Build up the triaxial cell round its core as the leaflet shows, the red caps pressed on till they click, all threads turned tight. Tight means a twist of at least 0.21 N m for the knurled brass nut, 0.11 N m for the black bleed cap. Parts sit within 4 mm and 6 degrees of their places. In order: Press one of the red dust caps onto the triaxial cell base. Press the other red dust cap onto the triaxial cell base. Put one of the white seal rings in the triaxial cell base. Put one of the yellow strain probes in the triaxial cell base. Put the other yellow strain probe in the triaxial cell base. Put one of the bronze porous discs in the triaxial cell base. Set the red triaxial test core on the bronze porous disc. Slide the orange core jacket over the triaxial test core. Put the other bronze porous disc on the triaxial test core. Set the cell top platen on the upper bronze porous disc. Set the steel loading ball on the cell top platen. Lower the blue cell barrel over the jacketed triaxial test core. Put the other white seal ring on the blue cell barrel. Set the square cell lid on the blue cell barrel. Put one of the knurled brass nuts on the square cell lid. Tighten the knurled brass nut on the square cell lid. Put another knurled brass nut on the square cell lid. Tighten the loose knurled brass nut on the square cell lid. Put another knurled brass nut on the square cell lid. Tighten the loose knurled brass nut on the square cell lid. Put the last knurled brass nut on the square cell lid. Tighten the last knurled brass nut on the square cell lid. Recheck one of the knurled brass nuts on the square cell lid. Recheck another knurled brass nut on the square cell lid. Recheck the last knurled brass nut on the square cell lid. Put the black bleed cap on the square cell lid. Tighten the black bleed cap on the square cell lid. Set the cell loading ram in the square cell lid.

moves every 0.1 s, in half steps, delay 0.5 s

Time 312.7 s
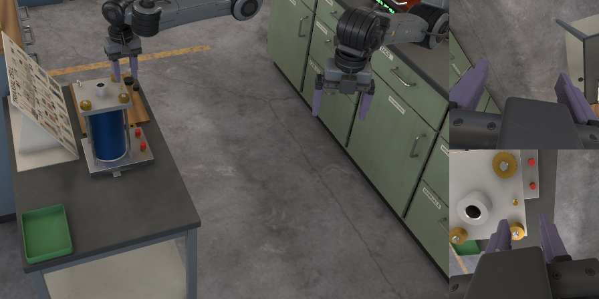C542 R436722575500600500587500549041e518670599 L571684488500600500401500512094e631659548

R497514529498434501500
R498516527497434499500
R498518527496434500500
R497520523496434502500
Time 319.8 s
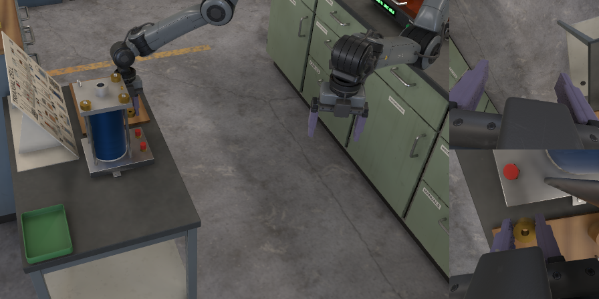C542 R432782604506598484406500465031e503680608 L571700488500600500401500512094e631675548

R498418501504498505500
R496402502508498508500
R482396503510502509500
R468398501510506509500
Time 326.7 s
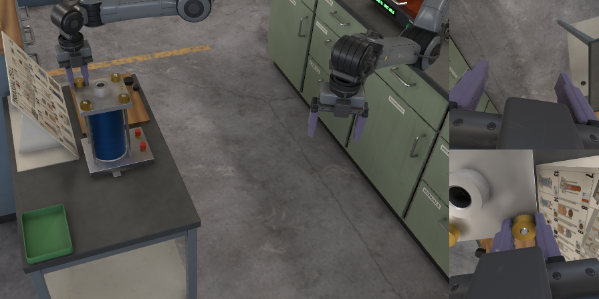C542 R400734579500600500404500471031e485671595 L571700488500600500401500512094e631675548

R497502497501616502500
R497502497499618503500
R497502497499618503500
R497502497500618500500
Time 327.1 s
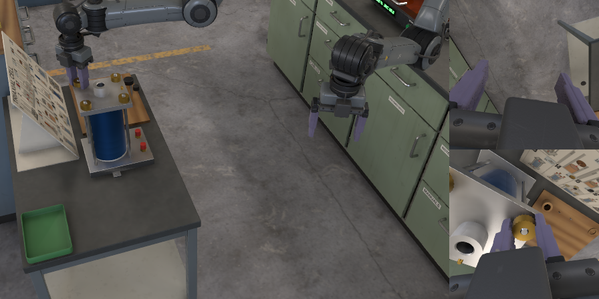C542 R400734579501600500424500565031e489673592 L571700488500600500401500512094e631675548

R497502497500618500500
R496502500501616502500e483484477
R496502500501616502500
R496502500501618502500
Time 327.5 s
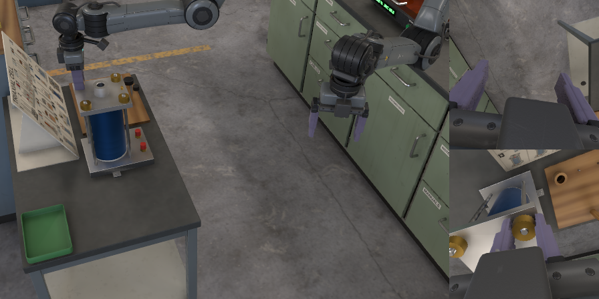C542 R400734579500600500502500600031e489673590 L571700488500600500401500511094e631675548

R497502499501612502511
R498502501501584502500
R498502501500552500500
R498502501500524500500
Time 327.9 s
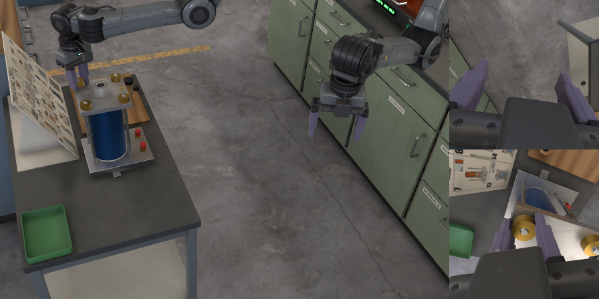C542 R400734578501600500571500570031e487671587 L571700487500600500401500511094e631675548

R500500500500508500500
hold
hold
hold
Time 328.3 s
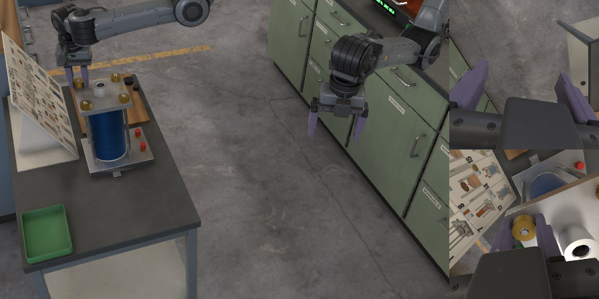C542 R400734579500600500600500503042e482666581 L571700488500600500401500512094e631675548

hold
R500500500501450502500
R500500500501402502500
R503502501500386500500
R500500500499384498500
R498498501500386500500
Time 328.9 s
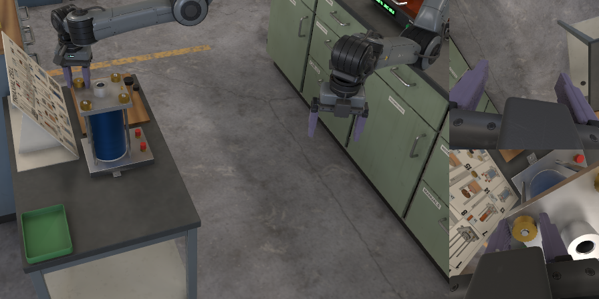C542 R400734579500600500600500500042e482666581 L571700488500600500401500512094e631675548

R498498501498386501500
R500502500498386501500
R500500500500386500500
R500500500500386500500
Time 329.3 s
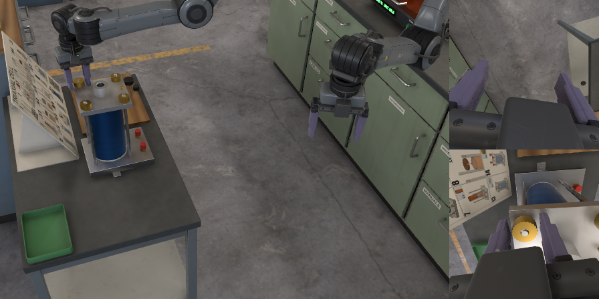C542 R400734578500600500576500565042e486671586 L571700488500600500401500512094e631675548

R500500500500384500500
R502500499500386500500
R500500500500386500500
R500500500500386500500
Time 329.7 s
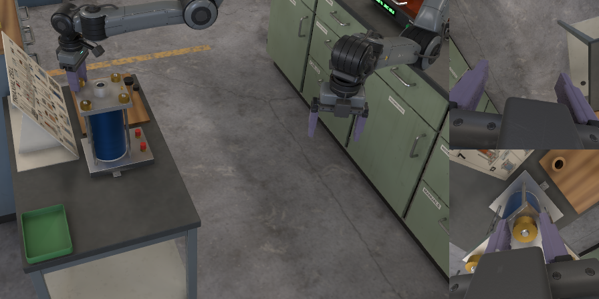C542 R400734579500600500510500600042e489673589 L571700488500600500401500512094e631675548

R500498500499386498500
R500500500499386498500
R498500501498386501500
R500500500498386501500
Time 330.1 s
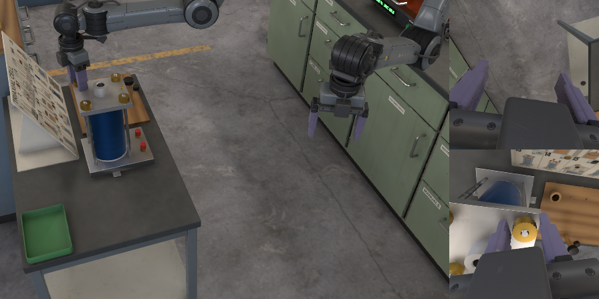C542 R400734578500600501422500562042e489673592 L571700488500600500401500512094e631675548

R500498500500386500500
R500500500500384500500
R499500498499390498485
R500500500499420498500
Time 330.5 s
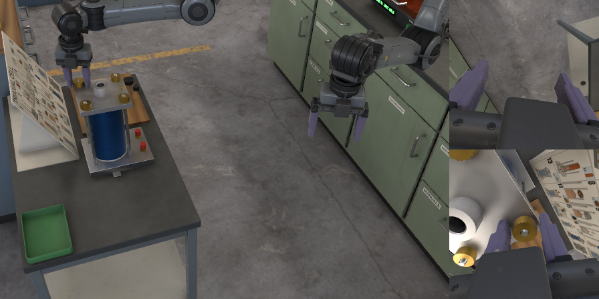C542 R400734579500600500402500478042e486671595 L571700487500600500401500512094e631675548

R500498500500460500500
R500500500500528500500e511512491
R500500500500588500500
R501502497500612500500
